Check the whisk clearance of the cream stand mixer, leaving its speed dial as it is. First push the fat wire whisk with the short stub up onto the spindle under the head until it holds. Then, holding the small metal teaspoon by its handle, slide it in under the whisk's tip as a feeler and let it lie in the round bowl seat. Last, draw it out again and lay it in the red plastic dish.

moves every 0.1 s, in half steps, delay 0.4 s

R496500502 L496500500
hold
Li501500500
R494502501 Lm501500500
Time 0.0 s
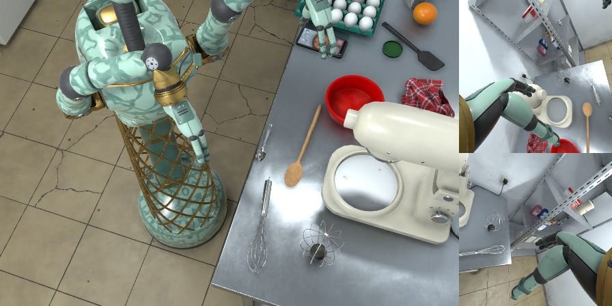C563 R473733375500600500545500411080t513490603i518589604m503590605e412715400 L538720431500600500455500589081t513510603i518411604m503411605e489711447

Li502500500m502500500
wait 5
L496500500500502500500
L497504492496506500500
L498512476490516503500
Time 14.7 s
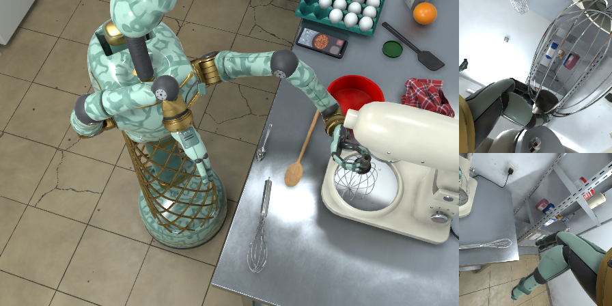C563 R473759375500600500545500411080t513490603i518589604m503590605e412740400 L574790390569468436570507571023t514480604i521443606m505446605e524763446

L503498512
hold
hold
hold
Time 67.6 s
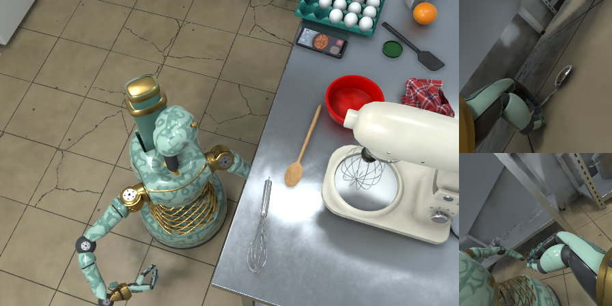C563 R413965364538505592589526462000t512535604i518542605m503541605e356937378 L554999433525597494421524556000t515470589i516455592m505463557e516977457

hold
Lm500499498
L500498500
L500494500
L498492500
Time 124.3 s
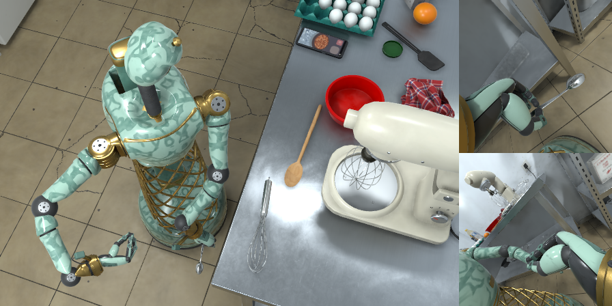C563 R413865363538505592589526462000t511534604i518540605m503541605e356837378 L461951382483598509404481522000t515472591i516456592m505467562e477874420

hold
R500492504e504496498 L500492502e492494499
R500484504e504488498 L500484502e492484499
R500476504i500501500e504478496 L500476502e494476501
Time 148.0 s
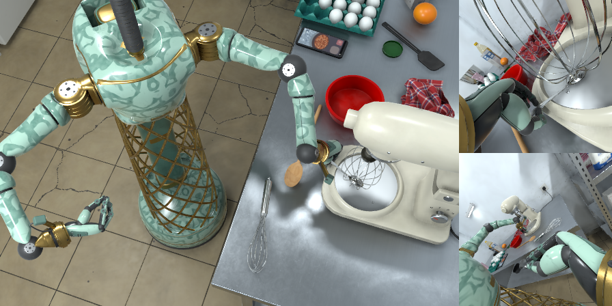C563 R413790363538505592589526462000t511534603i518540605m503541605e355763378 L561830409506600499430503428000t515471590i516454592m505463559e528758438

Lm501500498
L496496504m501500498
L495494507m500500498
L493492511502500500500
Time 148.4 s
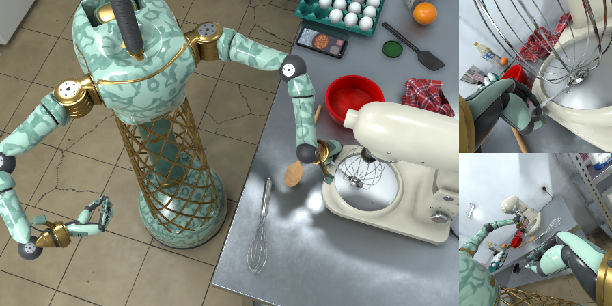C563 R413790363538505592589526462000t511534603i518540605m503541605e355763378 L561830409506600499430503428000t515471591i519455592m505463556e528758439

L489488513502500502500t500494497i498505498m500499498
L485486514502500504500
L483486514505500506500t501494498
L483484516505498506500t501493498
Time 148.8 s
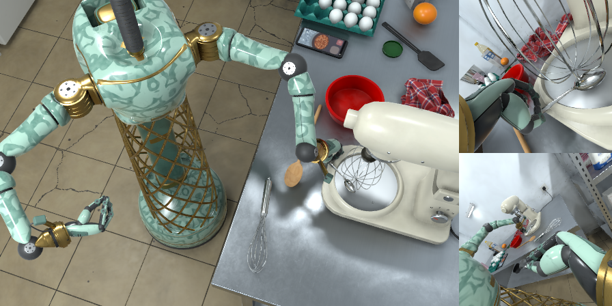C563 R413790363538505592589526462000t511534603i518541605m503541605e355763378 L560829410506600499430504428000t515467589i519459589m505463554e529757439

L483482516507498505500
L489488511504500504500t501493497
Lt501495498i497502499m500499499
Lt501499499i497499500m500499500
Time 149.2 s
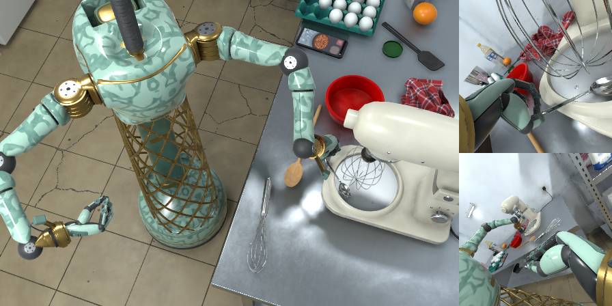C563 R413790363538505592589526462000t511534603i518541605m503541605e355763378 L556826412503600502431503428000t514467589i519460590m506462553e530754442

Li498499500m500500501
L500500500500504496500t501502500i500496500m500501504
L500502498501508492500t500507501i499490501
L500504496501512486500t500510502i499487501m500501506
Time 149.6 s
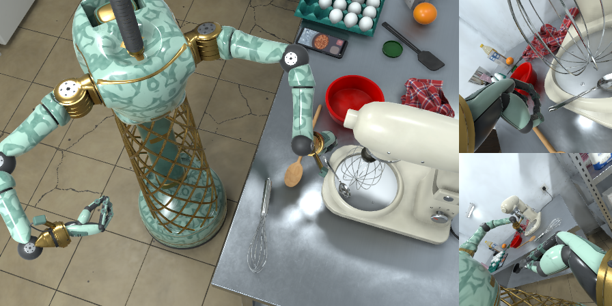C563 R413790363538505592589526462000t511534603i518541605m503541605e355763378 L555824413501600504431504428000t513467590i517459591m506462552e530753442

L501506494502516480500t500509501i498489501m500500505
Rt501503500 L501506492502520480500t500505500i499494500m500500505
L501506492502520480500m500500504
L503506492502520478500
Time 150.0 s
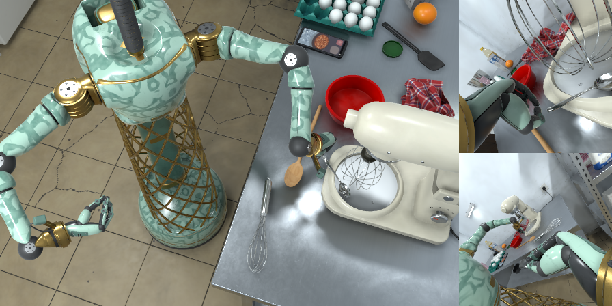C563 R413790363538505592589526462000t511534603i518541605m503541605e355763378 L555825412508600504427509432003t514472591i516450592m506463556e529753441

Rt501503499i500500499 L503506494502520478500
Rt501503499 L503506494502520478500
L503506492504520480500
L503506492504520480500
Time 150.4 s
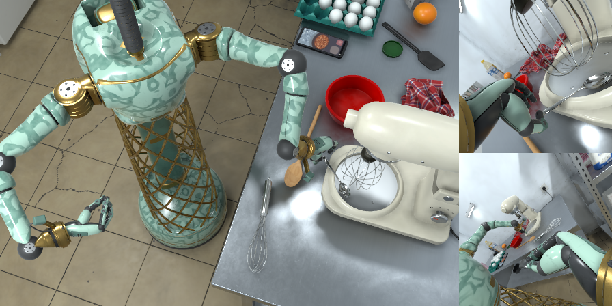C563 R413790363538505592589526462000t511534604i518541605m503541605e355763378 L557826410525597504420522444011t514477591i515444592m506463562e528754438

L501508494502518480500
L502506496501514486500
L502502500499508492500
L502500502500504496500
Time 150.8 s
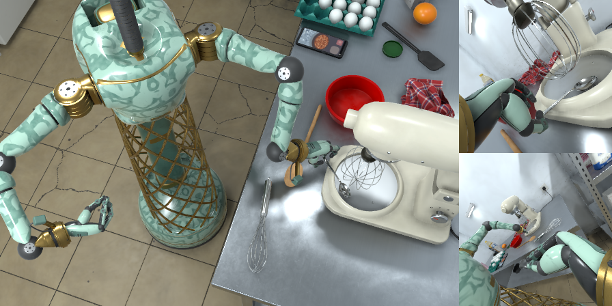C563 R413790363538505592589526462000t511534604i518540605m503541605e355763378 L558827407540591501417537457011t514477591i515444592m506463562e526756434

hold
hold
L500502504496498504500
L500502504493498509500
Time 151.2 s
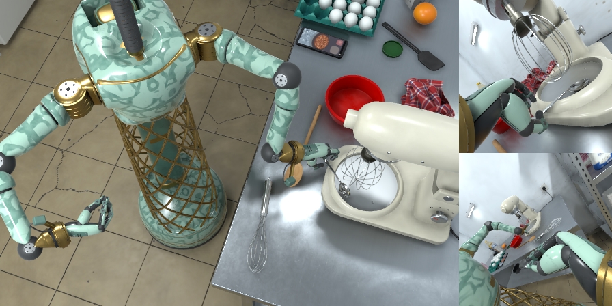C563 R413790363538505592589526462000t511534604i518540605m503541605e355763378 L558828406547588498418544464011t514477591i515444592m506463562e525757432

L503502506489500515500
L505504506486500519500
L505506506484500520500
Rt501502499i501501500 L505504506486500519500
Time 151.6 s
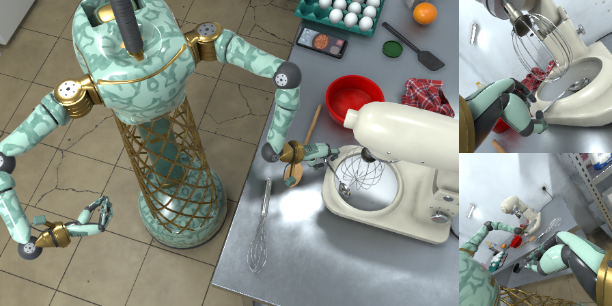C563 R413790363538505592589526462000t511534604i518540605m503541605e355763378 L558828406545589496417540462011t514477591i515444592m506463562e526757433

L505504506486500519500
L505506506486500519500
L502506504488500517500
Ri500502500 L502508504491498513500
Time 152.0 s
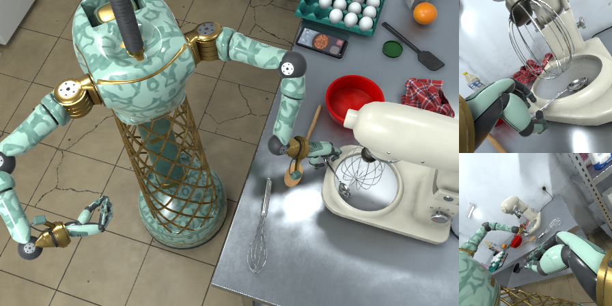C563 R413790363538505592589526462000t511534604i518540605m503541605e355763378 L559829406531594487412523459011t514477591i515444592m506463562e529754440

L500510504493498509500
L500510504494500505500
L500510504494500505500
L500508504
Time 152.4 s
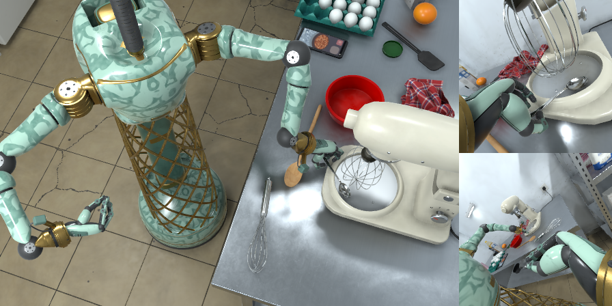C563 R413790363538505592589526462000t511534604i519540605m503541605e355763378 L559831406519596478410508457011t514477591i515444592m506463562e531754446

hold
hold
hold
hold
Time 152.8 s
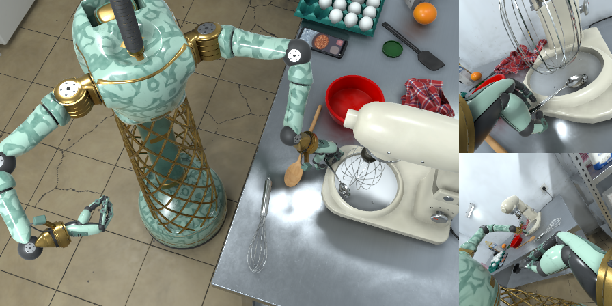C563 R413790363538505592589526462000t511534604i518540605m503541605e355763378 L560833406516596475410503456011t514477591i515444592m506463562e532755448

hold
Li499501500
hold
hold
hold
L498498502
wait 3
Ri500501500 L500498502t501495500i501505500
hold
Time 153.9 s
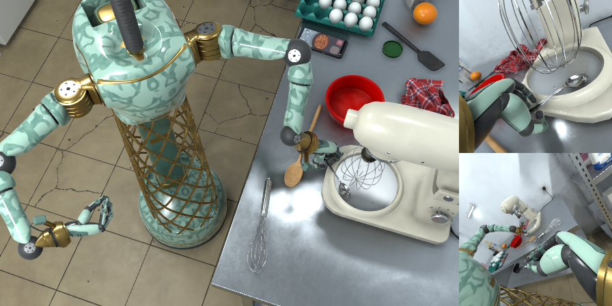C563 R413790363538505592589526462000t511534604i518540605m503541605e355763378 L559833406516596475410503456011t514477591i514445592m506463562e532755448

L500498504i501505500
L500500504i500505500
Li500505500
Lt500503500i501505500
Li501505500
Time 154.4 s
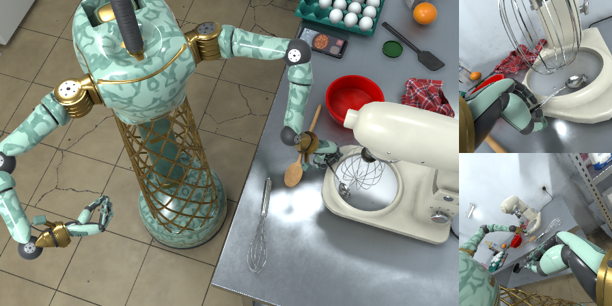C563 R413790363538505592589526462000t511534604i518540605m503541605e355763378 L560833406516596475410503456004t515473591i515449592m506463562e532754448

Lt500499499i500501499
Lt500494498i500503498m500500499
Lt501491497i501505496m500500497
Lt500494498i501504498
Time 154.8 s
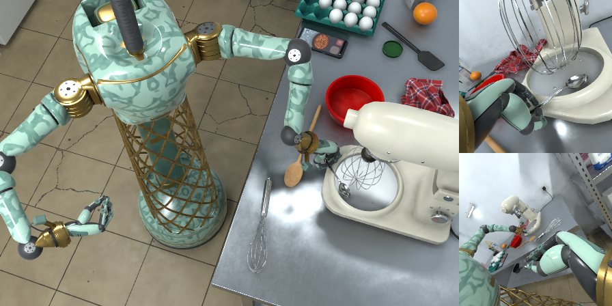C563 R413790363538505592589526462000t511534604i518540605m503541605e355763378 L560833406516596475410503456003t515474591i516455592m506463562e532755448

Li501505498m500500497
Rt500503499 Lm500500497
Lt501494497
Lm499502500
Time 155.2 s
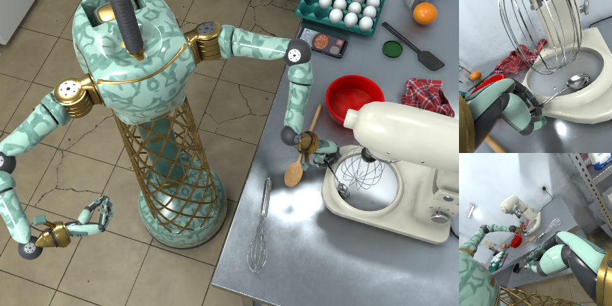C563 R413790363538505592589526462000t511534604i518540605m503541605e355763378 L560833406516596475410503456000t515472590i516456591m506463560e532755448

Lm499501502
hold
Lm500501502
Lm500501502
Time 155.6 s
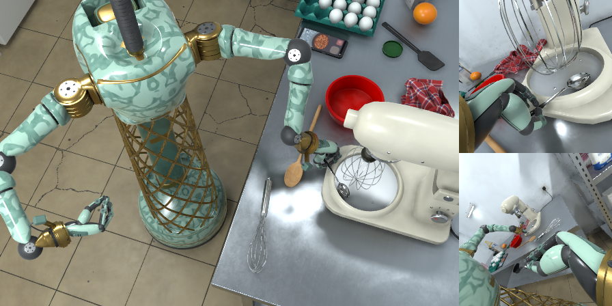C563 R413790363538505592589526462000t511534604i518540605m503541605e355763378 L560833406516596475410503456000t515472591i516456591m506463558e532755448

hold
Rt501503499 Lm500501502
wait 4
L498498502
L498494504
L498492504500500502500
L498488504502500502500
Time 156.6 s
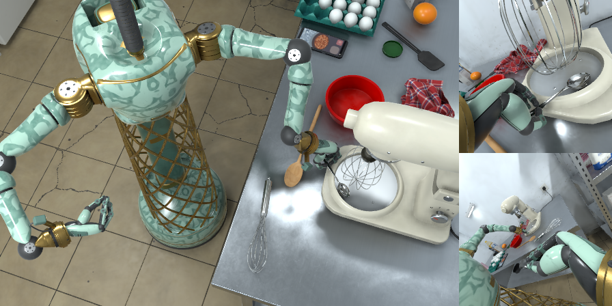C563 R413790363538505592589526462000t511534603i518540605m503541605e355763378 L560833406516596475410503456000t515472591i516456591m505466562e532755448

L499486506504500502500
L497486508506500503500
L497484506506500503500
L497484506504500504500
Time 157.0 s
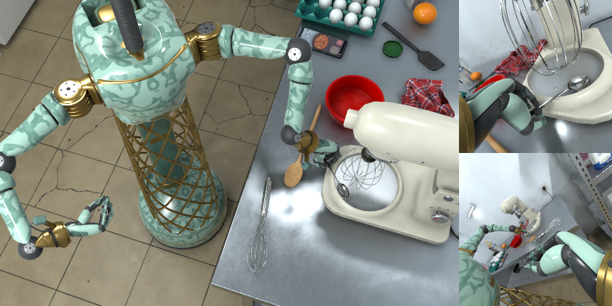C563 R413790363538505592589526462000t511534603i518540605m503541605e355763378 L559832406515596475410503456000t515472591i516456591m505466562e532753449

Ri500501500 L497486506504500502500
L497490506504500502500
L498492504
hold
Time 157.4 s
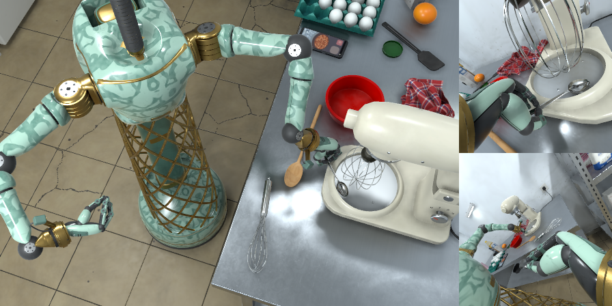C563 R413790363538505592589526462000t511534603i518540605m503541605e355763378 L559828407513597480410503457000t515472591i516456591m505466562e532751450

hold
hold
L498496504504500502500
L498492504506500503500
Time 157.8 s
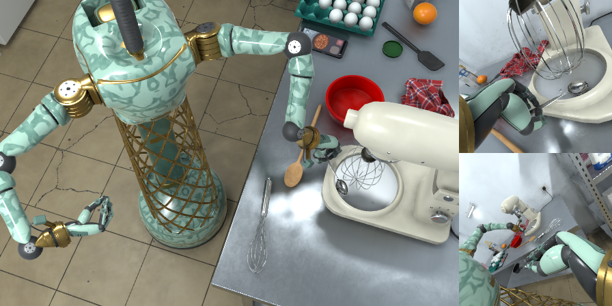C563 R413790363538505592589526462000t511534603i518540605m503541605e355763378 L559826408512598482410503457000t515472591i516456591m505466562e532750450

L498488504509498505500
L496484504513498507500
L496482504515500509500
L496482504515500509500
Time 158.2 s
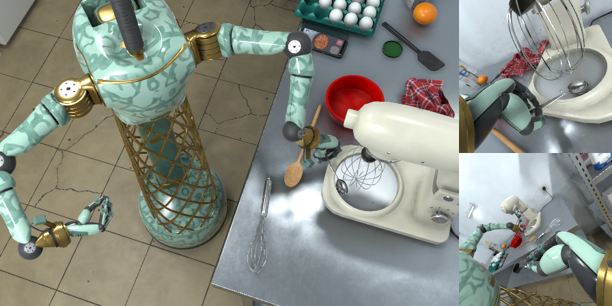C563 R413790363538505592589526462000t511534603i518540605m503541605e355763378 L559826408511598484410503457000t515472591i516456591m505466562e531750450

L496482504515500509500
L496482504515500509500
L496482504515500509500
L496482504513500509500
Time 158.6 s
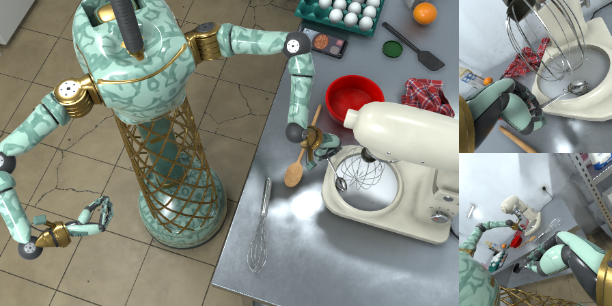C563 R413790363538505592589526462000t511534603i518540605m503541605e355763378 L558822409505600493410502456000t515472591i516456591m505466562e530748448

L498486504509500507500
L498492504507500505500
hold
hold
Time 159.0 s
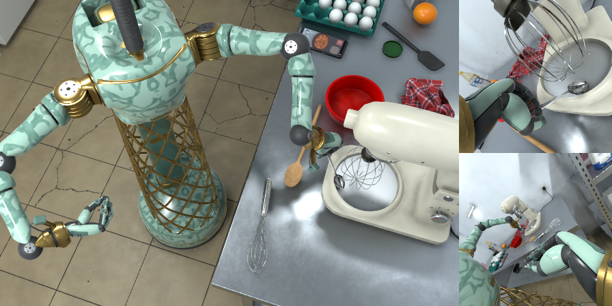C563 R413790363538505592589526462000t511534603i518540605m503541605e355763378 L557819410499600505410501456000t515472591i516456591m505466562e529746446

hold
hold
L498498504
L498496504
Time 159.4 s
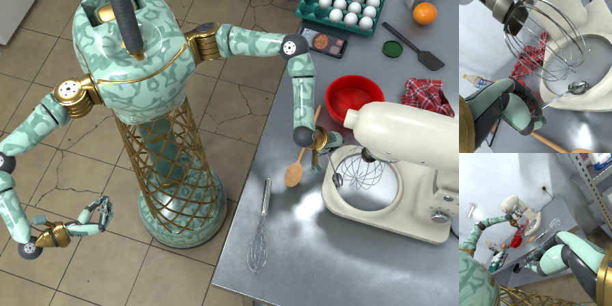C563 R413790363538505592589526462000t511534603i518540605m503541605e355763378 L557817410495599509410500456000t515472591i516456591m505466562e529746445

L499492506502500500500
L497490508
L493488511
L491484513
L490482517500498500500
L488482519502496502500
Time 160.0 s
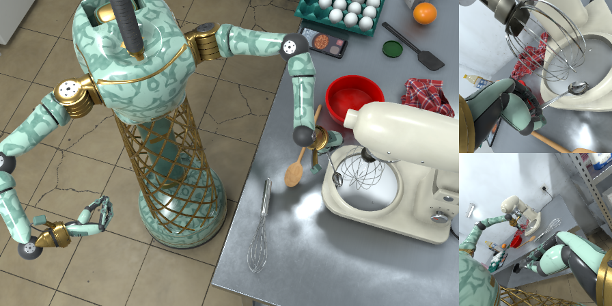C563 R413790363538505592589526462000t511534603i518540605m503541605e355763378 L557816410495599510410500456000t515472591i516456591m505466562e529745445

L488484525502494502500
L491486533502492502500
L496486541502492500500
L501488548502490500500e507504535
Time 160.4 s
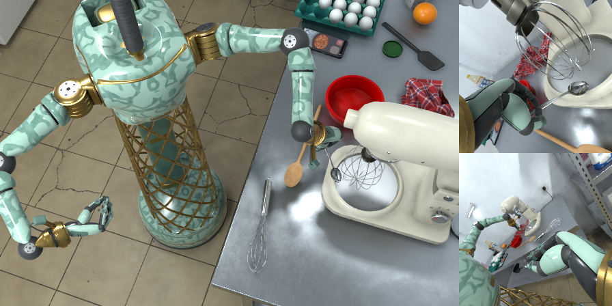C563 R413790363538505592589526462000t511534603i518540605m503541605e355763378 L555812413495599510410500456000t515472591i516456591m505466562e529743449

L505490554502488502500
Ri500501500 L510494557502486502500
L516496561500486500500
L520496562500488500500
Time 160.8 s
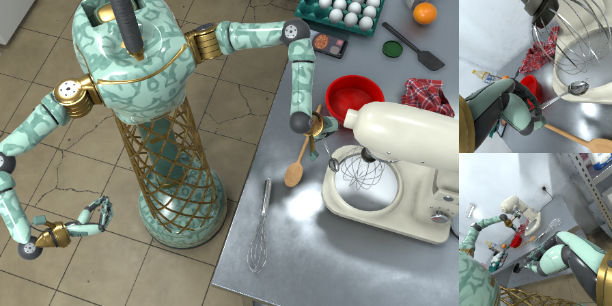C563 R413790363538505592589526462000t511534603i518541605m503541605e355763378 L553809420494599511413500450000t515472591i516456591m505466562e531742456

L520498564502488500500
L522500564502488500500
L522502564502488500500
L523500566502488498500
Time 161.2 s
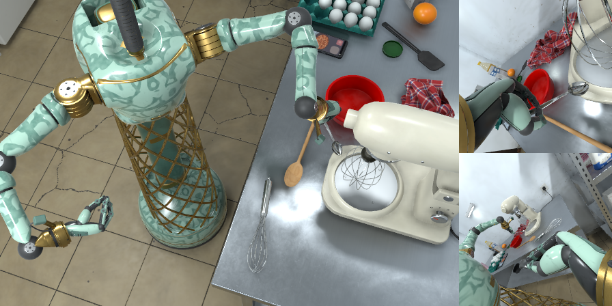C563 R413790363538505592589526462000t511534603i518540605m503541605e355763378 L556808432492599510419499442000t515472591i516456591m505466562e532745468

L522500564502488498500
L522502564500488498500e488580541
L523502568502488498500e483568534
L523502570504488500500e483540528
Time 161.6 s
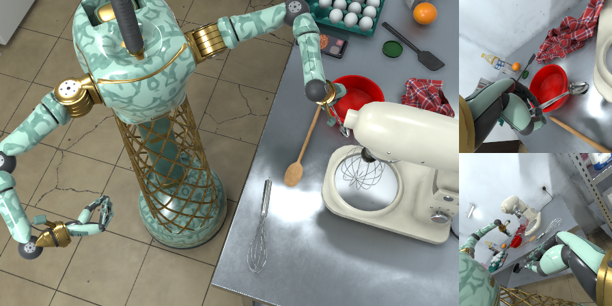C563 R413790363538505592589526462000t511534603i518540605m503541605e355763378 L562808446490599510424499435000t515472591i516456591m505466562e531754481

L522502558502490500500e488518519
L519506546502490498500e493508511
L517512534502492498500e497500506
L516514523
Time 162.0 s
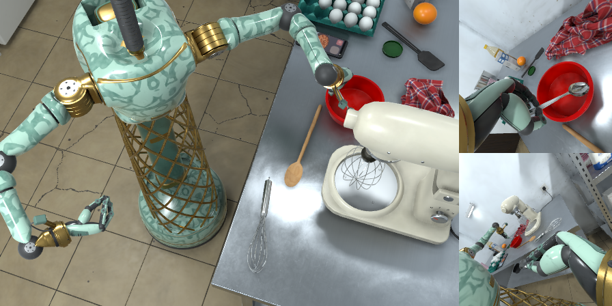C563 R414790364538505592589526462000t511534603i518540605m503541605e356763378 L567809459490599509430499428000t515472591i516456591m505466562e527769489

L513516509500498498500
L510516501
L506510499
L500506500500500498500
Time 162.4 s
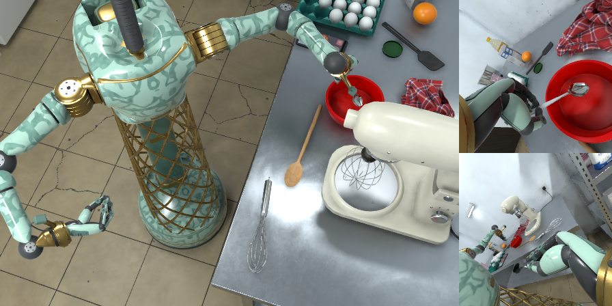C563 R414790364538505592589526462000t511534603i518540605m503541605e356763378 L572811468489599508435499424000t515472591i516456591m505466562e526771491

L498502500
hold
hold
hold
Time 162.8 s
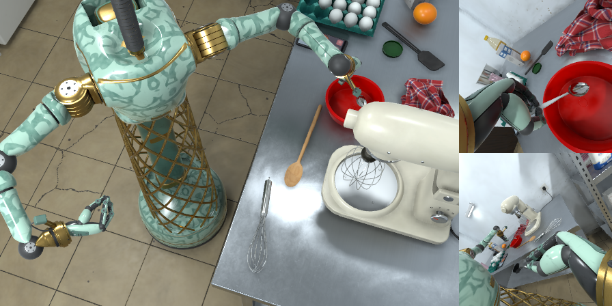C563 R414790363538505592589526462000t511534603i518540605m503541605e356763378 L574814468489599508436500423000t515472591i516456591m505466562e527770490

hold
L496498500
L494498501
hold
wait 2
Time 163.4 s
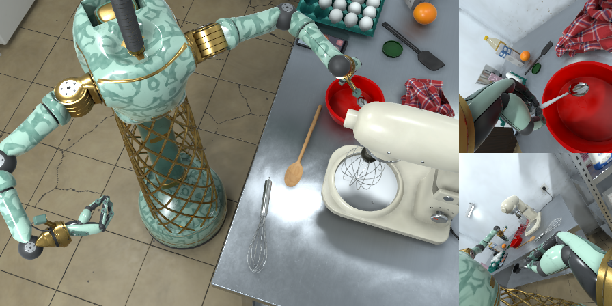C563 R414790364538505592589526462000t511534603i518540605m503541605e356763378 L574814468490599508436500423000t515472591i516456591m505466562e527770490

L498504500
L498512500
L498520502
L498526500
L498530500498500498500
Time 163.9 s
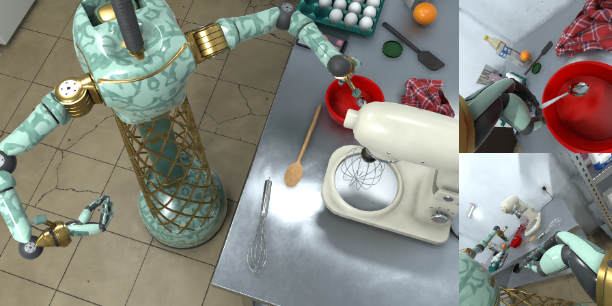C563 R414790364538505592589526462000t511534603i518541605m503541605e356763378 L574814468490599508436500423000t515472591i516456591m505466562e527770490

L498530500
L498528502498500496500
Ri500501500 L498526502497500494500
L498524500496500496500
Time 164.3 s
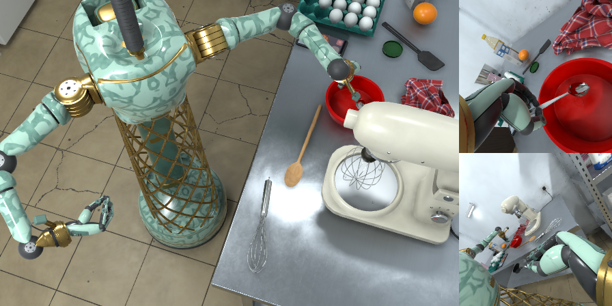C563 R414790364538505592589526462000t511534603i518541605m503541605e356763378 L574820467490599508436500423000t515472591i516456591m505466562e527769489

L498522500496500496500
L496522500495500494500
L496522502495500494500
L496520502495500494500
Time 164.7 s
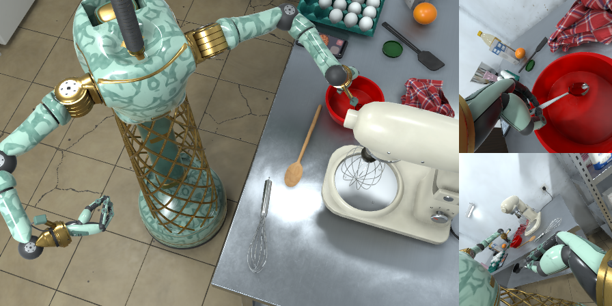C563 R414790364538505592589526462000t511534603i518541605m503541605e355763378 L575826467493600507436500423000t515472591i516456591m505466562e528769489

L496520502495500494500
L498522502493500493500
L498522502493500493500
L496520502495500494500
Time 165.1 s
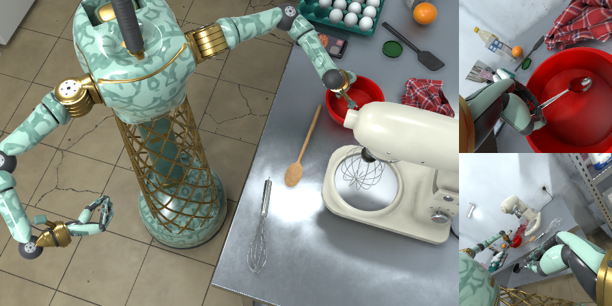C563 R414790364538505592589526462000t511534603i518540605m503541605e356763378 L575831467496600503436500423000t515472591i516456591m505466562e527769489

L496516500495500494500
L498514502496500496500
L498514502498500498500
L496508502498500498500
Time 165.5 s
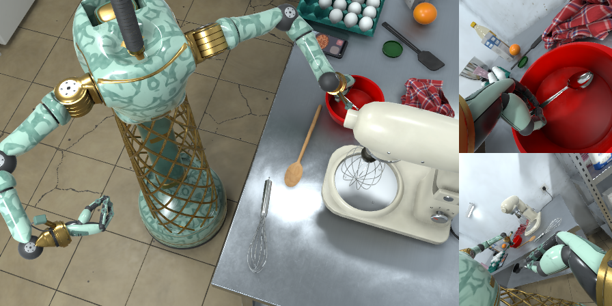C563 R414790364538505592589526462000t511534603i518540605m503541605e356763378 L575837467501600499436500423000t515472591i516456591m505466562e527770489

L496504502e498508500
hold
hold
hold
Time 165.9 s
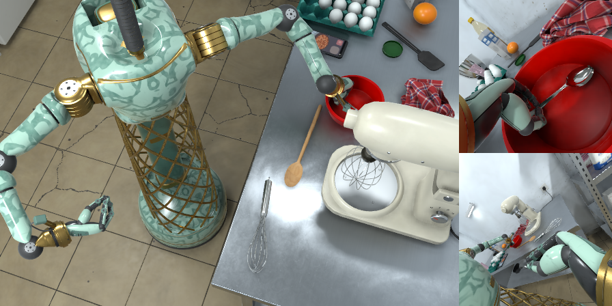C563 R414790364538505592589526462000t511534603i518540605m503541605e356763378 L576840466503600497436500423000t515472591i516456591m505466562e528769488

hold
hold
hold
L496496504
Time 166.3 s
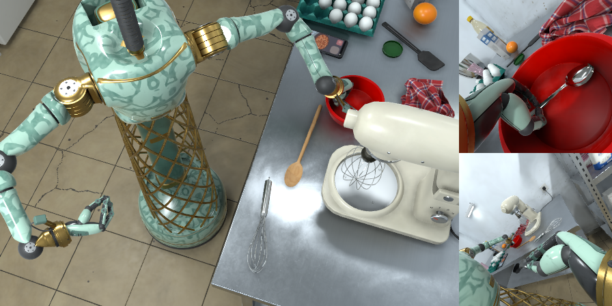C563 R414790364538505592589526462000t511534603i518540605m503541605e356763378 L576841466504600496436500423000t515472591i516456591m505466562e527770488

hold
L496498504
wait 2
Lt501495498i501503499m500501501
Lt500498499i500501499
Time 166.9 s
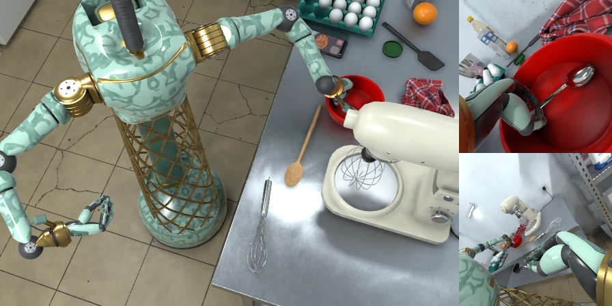C563 R414790364538505592589526462000t511534603i518541605m503541605e356763378 L576841467504600496436500423000t515472591i516456591m505466562e527770488

Lt500501500i500499500m500500499
Lt500503500i500498500m500499499
Lt500504500i500496500
Lt500505500i499494500
L496498502500500498500t499508501i498488500m500499500
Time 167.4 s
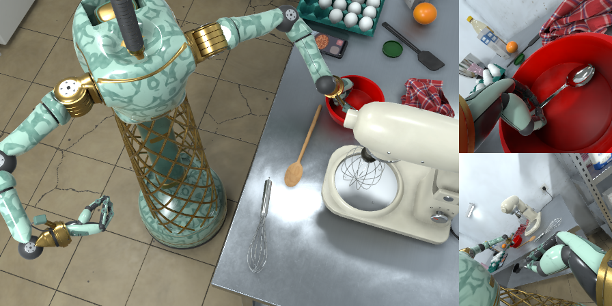C563 R414790364538505592589526462000t511534603i518541605m503541605e356763378 L576841467504600496436500423000t515472591i516456591m505467563e527770489

Lt499505500m500498501
hold
L496496504t500500499
Lm500499500
